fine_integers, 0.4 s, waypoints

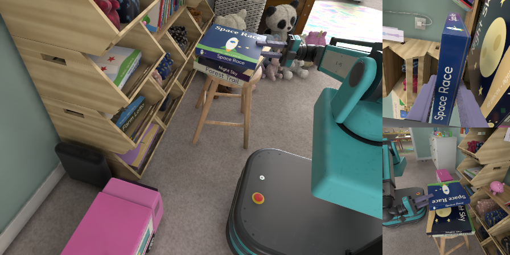R 383 -461 604, 96 29 1, 1 0 -100, 34. Camera 349 596 1157, 18 -66 -73, -94 -34 7
38286,-46107,60376,-13251,9881,-9932,3385

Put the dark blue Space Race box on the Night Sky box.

32717,-52242,55988,-12585,11005,-11004,3000
